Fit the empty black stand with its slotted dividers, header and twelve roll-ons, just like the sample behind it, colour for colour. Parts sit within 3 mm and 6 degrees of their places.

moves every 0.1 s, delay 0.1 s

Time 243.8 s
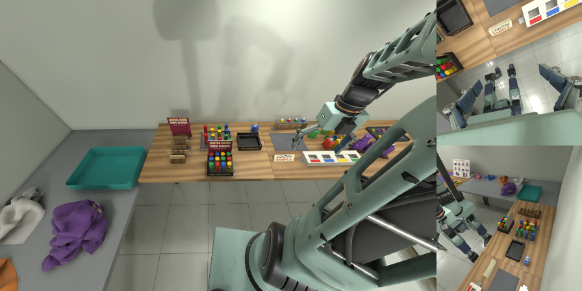C549 R587604338500600500600500490138e543500270

hold
B503503506
B511510520
B520518536
B525523544
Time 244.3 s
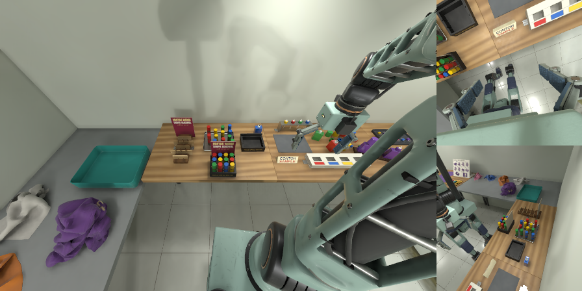C549 R587604338500600500600500490138e543500271

B522520539
B513512524
hold
hold
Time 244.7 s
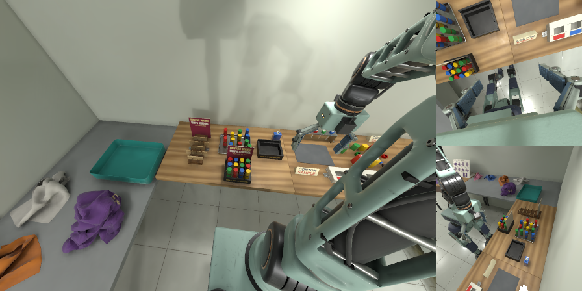C549 R587604338500600499600500490138e544499270

hold
hold
hold
R493500502500498500460
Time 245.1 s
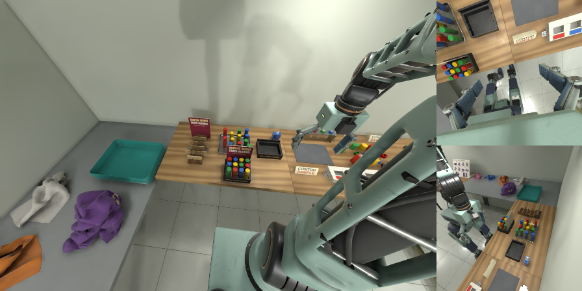C549 R587604338500600500600500490138e543500270

R485500505500496500460
R475500510500493500460
R466500513500490500460
R458500515500486500460
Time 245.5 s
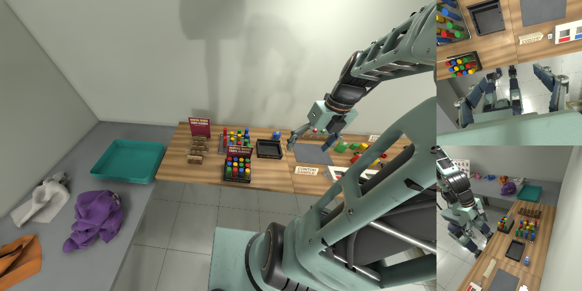C549 R577604342500600500600500500104e541499269

R453500517500484500460
R453500517500483501460
R455500516500482501460
R458500515500482501460
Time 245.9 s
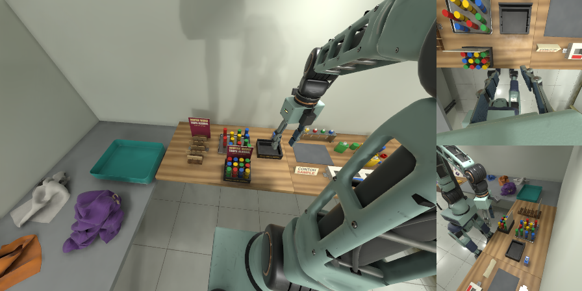C549 R559604347500600499598500522053e540499269

R459500515500483501469
R460500515501482501500
R462501514501482500500
R463501514500482500500
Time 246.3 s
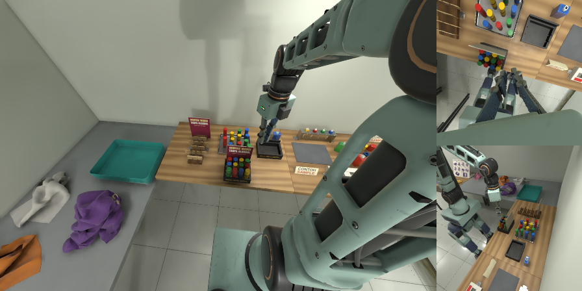C549 R540604354501600500586500550015e537500274

R462501514500482501500
R462501514500482501500
R462501514501482500500
R463502514500483500500
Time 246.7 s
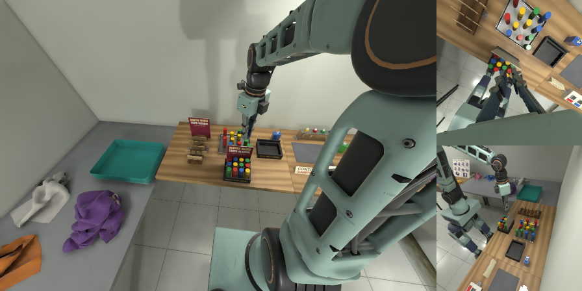C549 R525605359500600499572500569015e536501278

R461503514500483501500
R461505514500482501500
R460506514501482500500
R459507515501482500500
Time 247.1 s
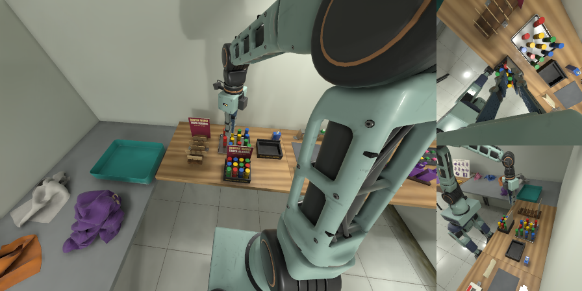C549 R506607366501600500548500588015e532504289

R458510516500483501500
R456515517500483501500
R455520516501484501500
R458526515501486500500
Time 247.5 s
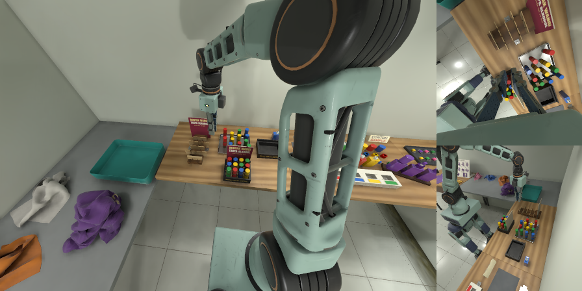C549 R490611372500600499527501596015e528509298

R461532514501488500500
R466538513501492501500
R472541511501495501500
R479541508
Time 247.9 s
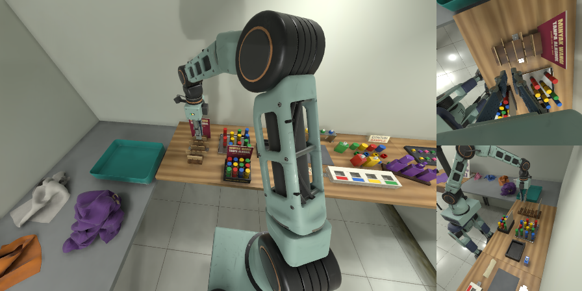C549 R472628378500600500511500599015e518521314

R486538506
R492529503
R496519501
R499508500
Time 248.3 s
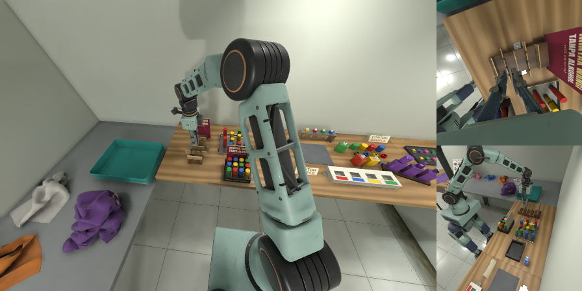C549 R468641379500600500511500599015e514527319

R500502500
R500500500500500500500
R500500500
R500501500
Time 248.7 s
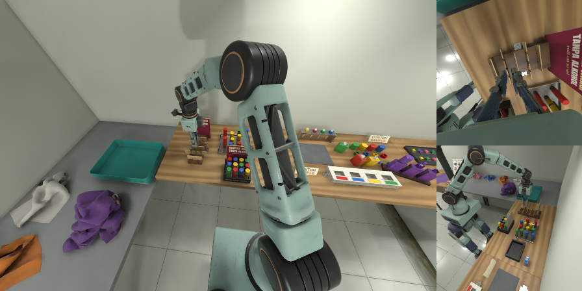C549 R467642380500600500511500599015e514527319

R500507499
R499515497
R498523495500499500500
R498527494
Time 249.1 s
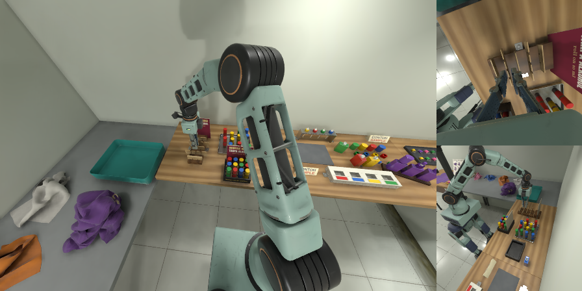C549 R467646379500600500511500599015e513528320

R499524496
R500518499
R500510500
R500506499
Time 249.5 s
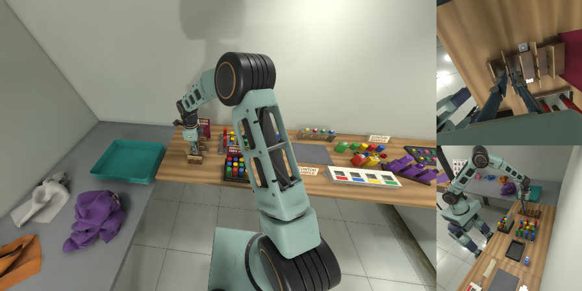C549 R467655377500600500510500599015e511532323

R500502500
hold
R500500500500500500485
R500500500
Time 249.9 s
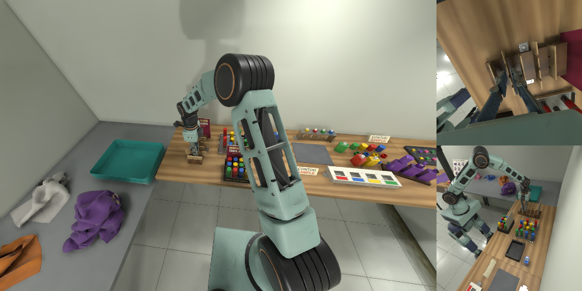C549 R467656377500600500510500599012e511533323

hold
hold
hold
hold
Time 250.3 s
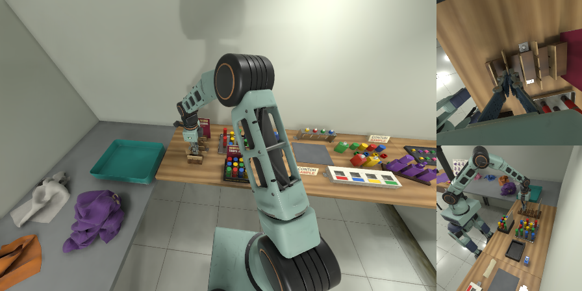C549 R467656377500600500510500600002e511533323

R500499500
R500493500
R500485500
R502475500
R506467500
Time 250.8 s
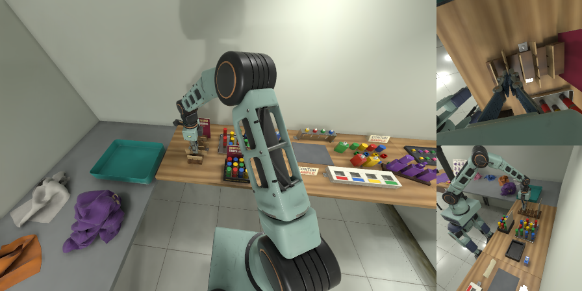C549 R467652377500600500510500600002e512530321

R514463501
R524464502
R535470503
R544479505
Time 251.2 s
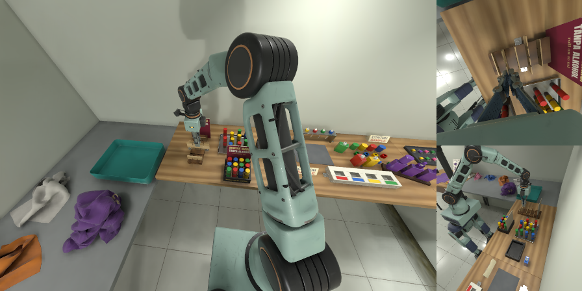C549 R475637378500600501510499600002e520521315

R550488505
R553494505
R554498505
R554500505
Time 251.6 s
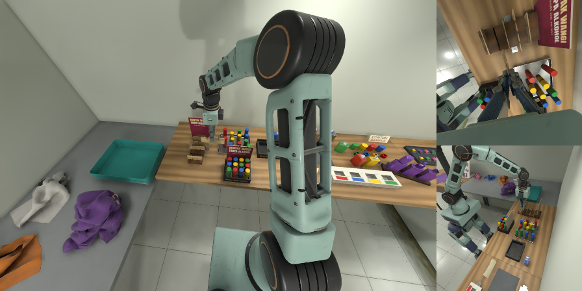C549 R494632380500600500510500600002e528518312

R555500506
R554500505
R555500505
R555500505
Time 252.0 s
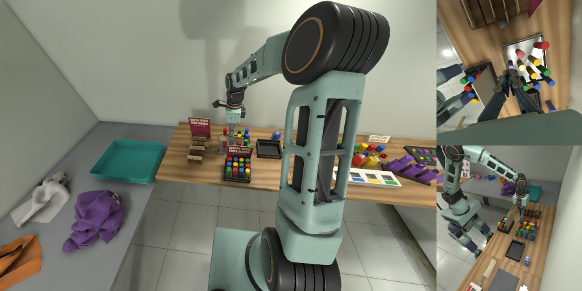C549 R520632383500600500510500600002e541516310

R555500506
R553500506
R554501505
R554503504500500499500
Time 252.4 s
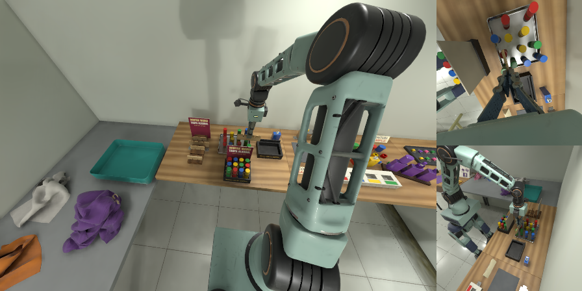C549 R543632386499600500510500600002e550517310

R553507505
R551512505
R542519505
R531524503
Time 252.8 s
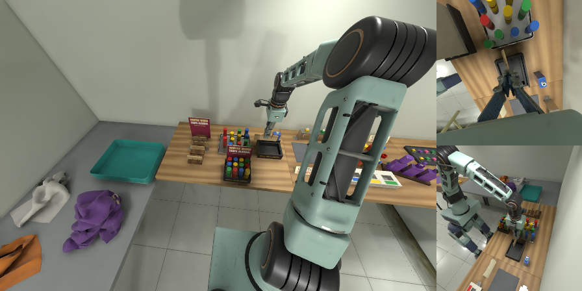C549 R563635388500600500510500600002e557520312

R517523501
R506517501
R501508500
R500503500500499500500
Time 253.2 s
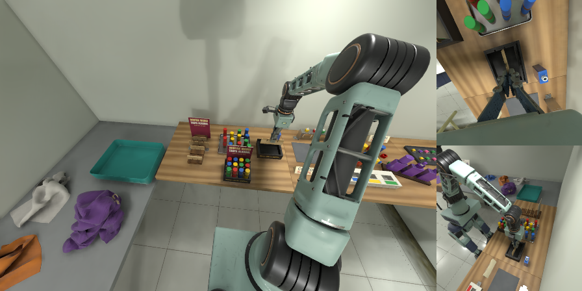C549 R572644389500600500510500600002e562526316

R500500500
hold
R499500500
R499505500
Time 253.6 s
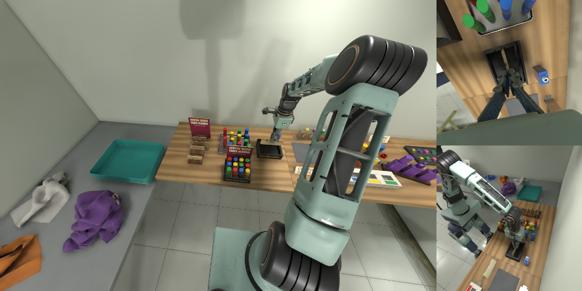C549 R572645389500600500509500600002e562526316

R498510501
R497510501501500500500
R498507500
R499505500
